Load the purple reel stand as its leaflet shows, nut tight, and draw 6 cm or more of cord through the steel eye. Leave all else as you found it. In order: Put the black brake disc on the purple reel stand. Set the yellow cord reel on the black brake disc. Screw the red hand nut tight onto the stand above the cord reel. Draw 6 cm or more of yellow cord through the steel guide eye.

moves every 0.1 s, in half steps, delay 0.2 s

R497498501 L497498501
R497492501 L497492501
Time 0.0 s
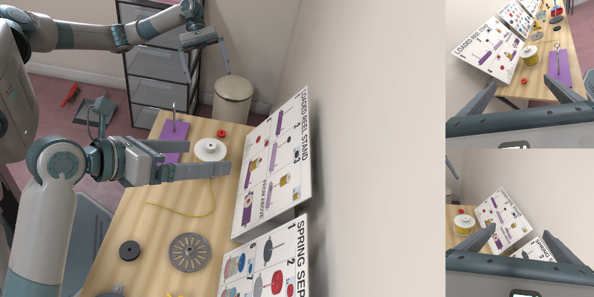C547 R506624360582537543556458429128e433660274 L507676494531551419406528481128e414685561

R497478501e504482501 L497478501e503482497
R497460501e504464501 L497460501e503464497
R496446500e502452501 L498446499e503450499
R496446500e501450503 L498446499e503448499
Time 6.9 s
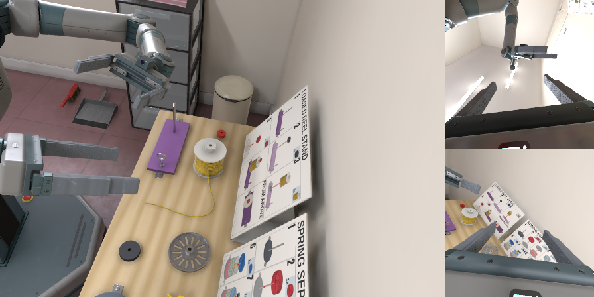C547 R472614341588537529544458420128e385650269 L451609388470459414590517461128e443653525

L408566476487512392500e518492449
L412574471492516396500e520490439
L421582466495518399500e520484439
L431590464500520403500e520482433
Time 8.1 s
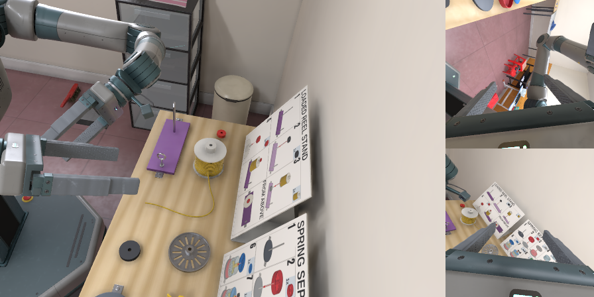C547 R472614341588537529544458420128e385650269 L423647372439543434498415447128e451646497

L548554465511510429500e503478434
L554544468510508431500e501480434
L559532470510506433500e499480437
L561522471510504437500e498482441
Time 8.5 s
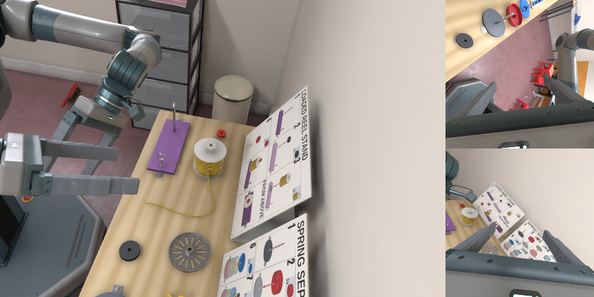C547 R472614341588537529544458420128e386650269 L430657366457568441462426444128e452643486

L563512471509502441500e496486440
L562504473510500444500e495482442
L562498475508500447500e494482444
L559490476509498450500e493484448
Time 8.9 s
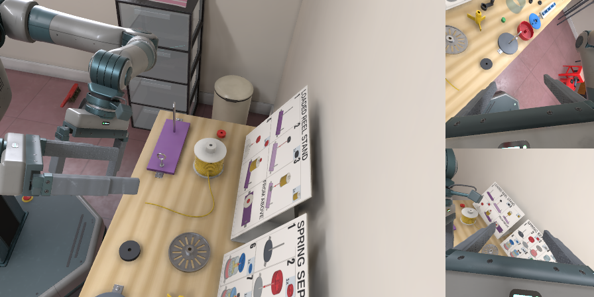C547 R472614341588537529544458420128e386650269 L440661361481582446438447442128e452640476

L556486479508498454500e492488449
L552480482506496457500e493486454
L547478484507496462500e492492460
L542476487506496464500e492490460
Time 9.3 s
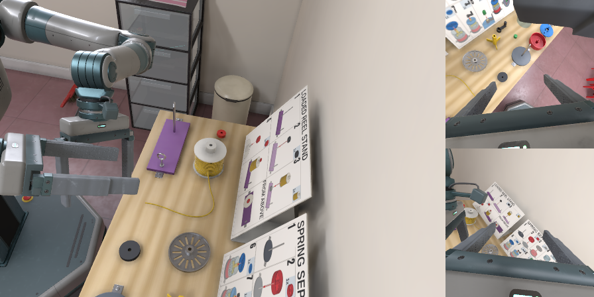C547 R472614341588537529544458420128e386650269 L450660357504587450427469440128e451637468

L538474487504496467500e493490465
L534474490505496472500e493492469
L530474490504496474500e493494474
L526476493503496477500e494492476
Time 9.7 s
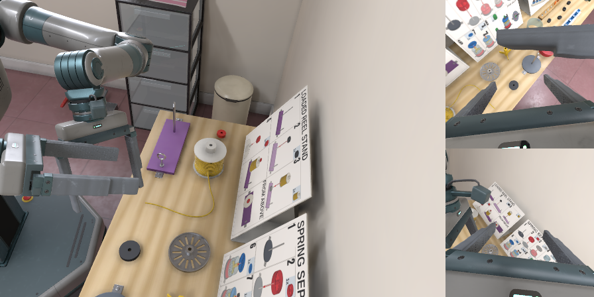C547 R472614341588537529544458420128e386650269 L457657354522586453423485437128e450636463

L519478495503496482500e495494481
L514482497501496486500e495498481
L512484498503496488500e495500485
L509488499502498490500
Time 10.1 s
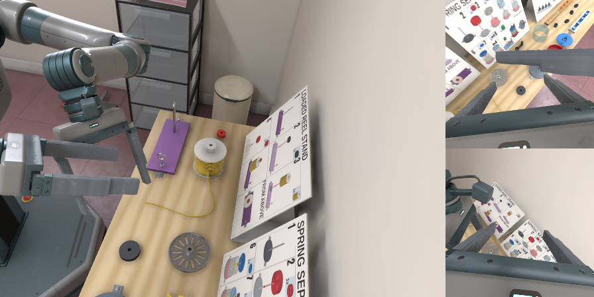C547 R472614341588537529544458420128e386650269 L461653353533583455424495436128e449634459

L504492500500498494500
hold
hold
hold
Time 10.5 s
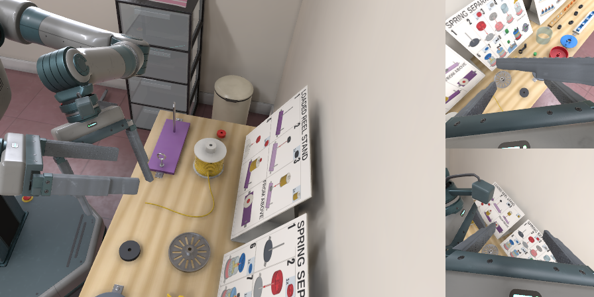C547 R472614341588537529544458420128e386650269 L463652352537582457424500435128e448634457

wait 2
L496496505
L494494504
hold
L497496503
hold
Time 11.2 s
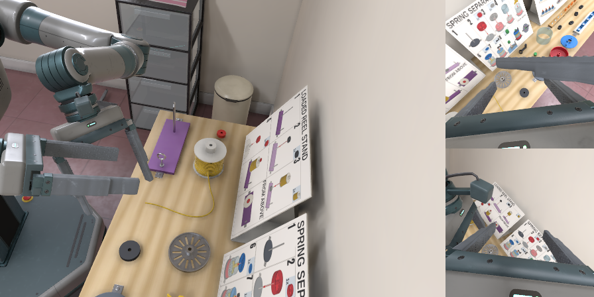C547 R472614341588537529544458420128e385650269 L463652352537582457424500434128e448634457

hold
R494498487505492509495
R488498470508486518488
R484498455513480527500
R480496447516476530494 L497502501500500500495
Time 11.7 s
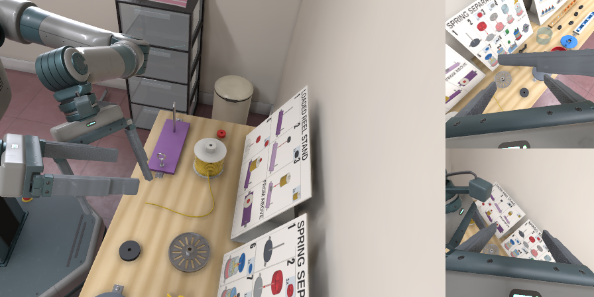C547 R472615340587538531546460421116e385650269 L463652353537582457425500434128e448634457

R478494446515474532500 L497520501e503502510
R478494446515474532494 L497544501498500499490e505506519
R478494446515474532500 L497574501e504526521
R478494446517474533496 L497600503499500497490
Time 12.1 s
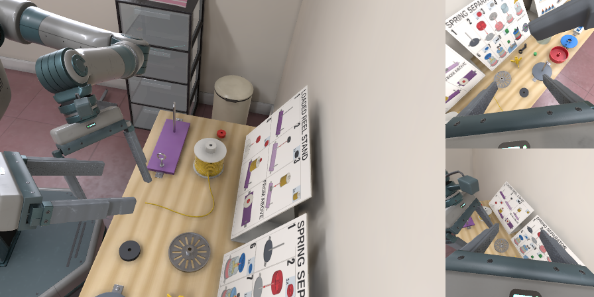C547 R469615331574549545562476425104e380648267 L462653352537582457425500434113e448634457

R478492448516476530500 L496618500499500497500
R479492455514478525500 L496626500497500497490
R484494470509486516500 L496630500
L496630500496500499491
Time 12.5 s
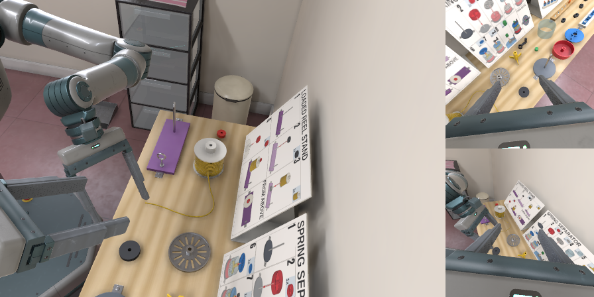C547 R466614322558556560574494434100e380645266 L462669352539581456425500434093e449640461

L494626500
L494616500497500497496
L496596500
L497574501
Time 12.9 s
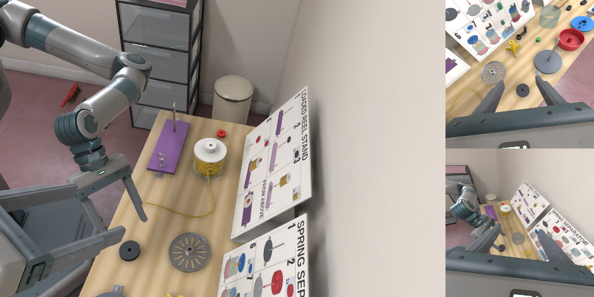C547 R465614319552557564578500437100e381643266 L462690352539580455425500434080e447654464

L497544501
hold
hold
hold
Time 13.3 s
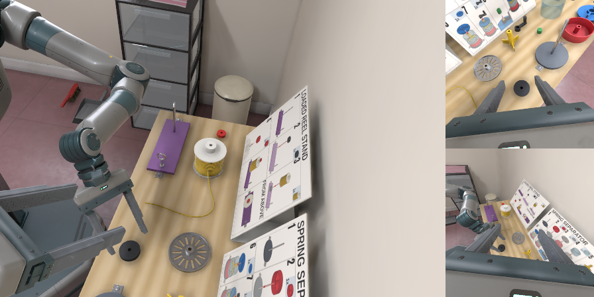C547 R465614319552557564578500437100e381643266 L462702352540579455425501434080e445663465

hold
hold
hold
R497496503
R496494505
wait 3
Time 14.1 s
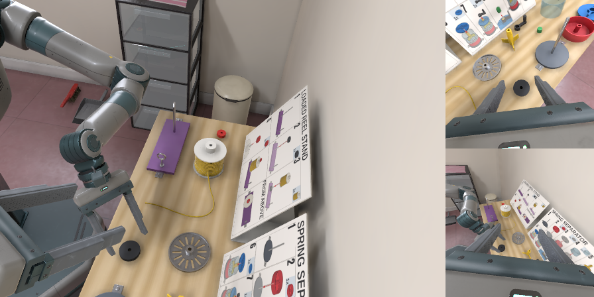C547 R465614319552557564578500437100e381643266 L462702352540579455425500434080e445663465

hold
L497516501
L497536501
L499550502
L500552500
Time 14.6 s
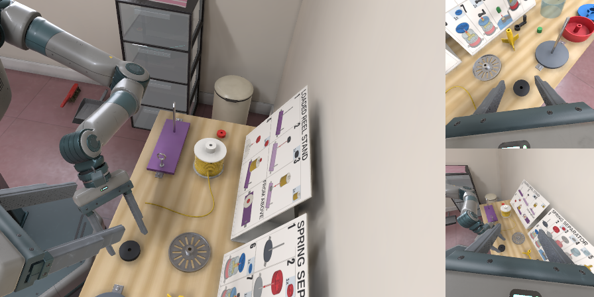C547 R465613319552557564578500437100e381643266 L462703351540579455425500434080e445663465

L499548502
L497542501
L499526502
hold
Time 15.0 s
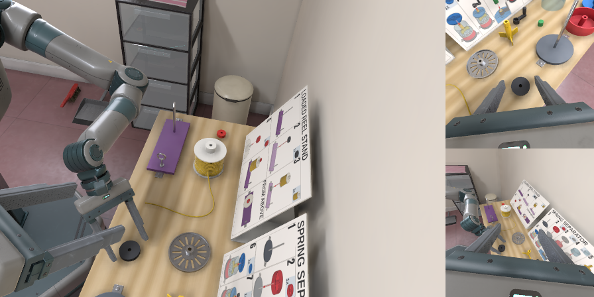C547 R465613319552557564578500437100e381643266 L462711351540580455425500434080e443668466

hold
L499500502498500499460
L497498501498500499460
L497498503500500500460
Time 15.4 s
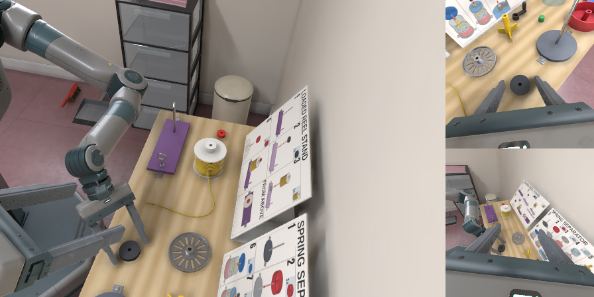C547 R465613319552557564578500437100e381643266 L462715351540579455425500434080e442670466

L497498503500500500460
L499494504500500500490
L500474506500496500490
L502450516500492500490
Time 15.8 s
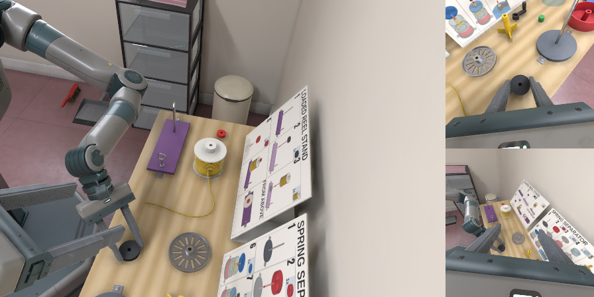C547 R465613319552557564578500437100e381643266 L462715351540579454425500434051e442671466

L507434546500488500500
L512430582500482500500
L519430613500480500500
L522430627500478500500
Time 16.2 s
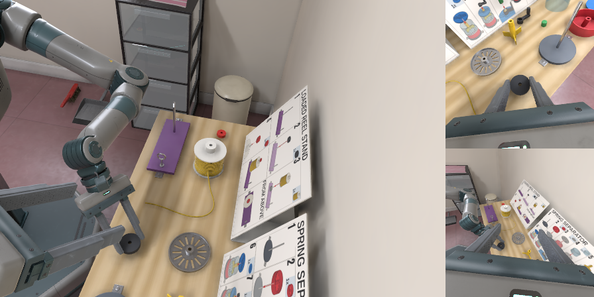C547 R465613319552557564578500437100e381643266 L463708355542579456428500431052e444668467

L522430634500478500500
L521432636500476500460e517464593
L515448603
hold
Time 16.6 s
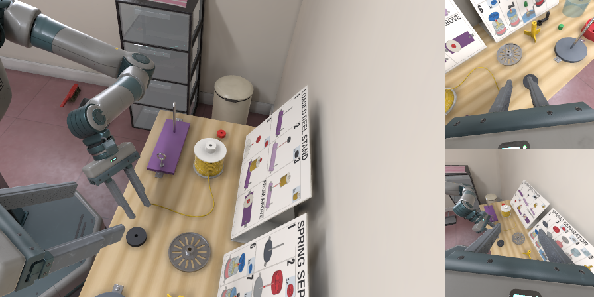C547 R465613320552557564578500437100e381643266 L466697375547579461436500423041e447664481

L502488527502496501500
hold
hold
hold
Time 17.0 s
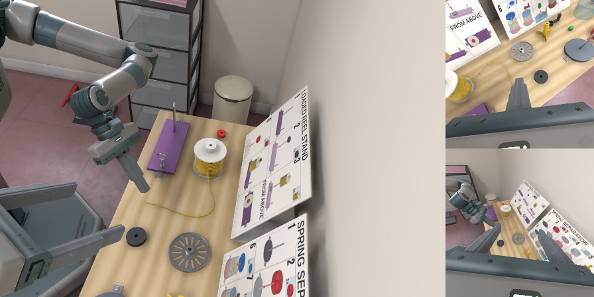C547 R465613319552557564578500437100e381643266 L468692385549579464441500419000e448660490

L495506485500504500515
L493516465500508500540
L488530437500514500535
L485538419500518500530
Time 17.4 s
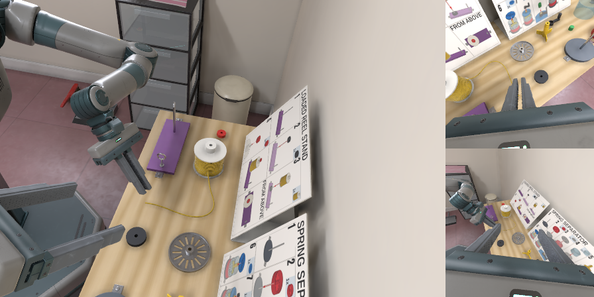C547 R465613319552557564578500437100e381643266 L468693384549579464440500420024e448660490

L484542410502520501500
L484542412502522501510
L485536425500518500500
L488528444500514500500
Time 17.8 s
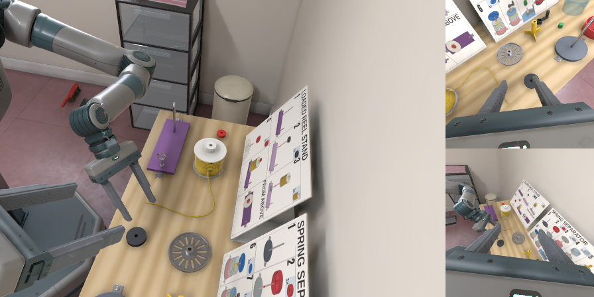C547 R465613319552557564578500437100e381643266 L466699371545580460433500426080e447663482

L492514467
hold
hold
hold
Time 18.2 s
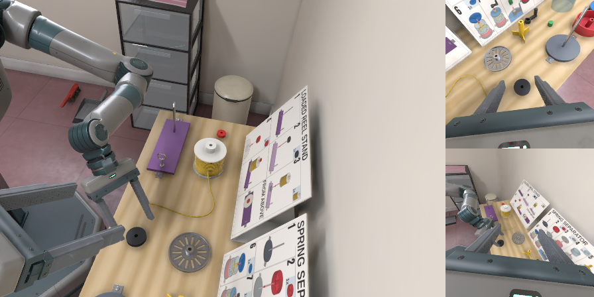C547 R465613319552557564578500437100e381643266 L465703362542580457428501431080e446665474

L497498501
hold
L497502501
L497516501
L499530502
L499542502
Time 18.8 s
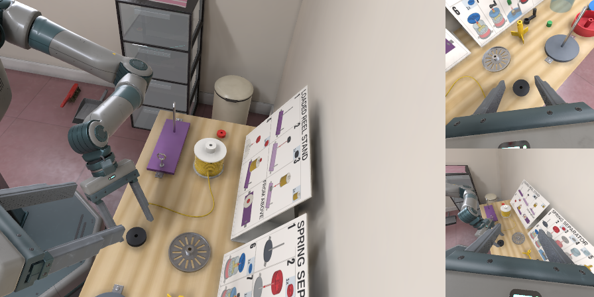C547 R465613319552557564578500437100e381643266 L464704362542580457428500431080e446665474

L499546504
L499544504
L499538502
L497526501
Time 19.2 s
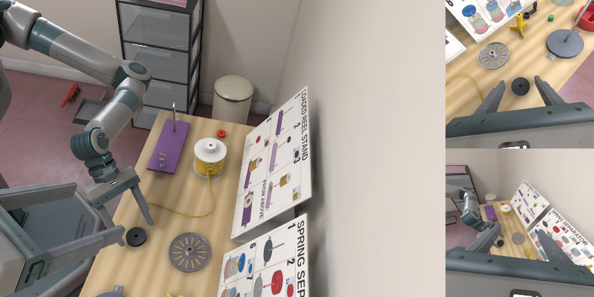C547 R465613319552557564578500437100e381643266 L465710362541580457428500431080e445668474

hold
L497502501
L499498502497500501460
L499498502497500501460
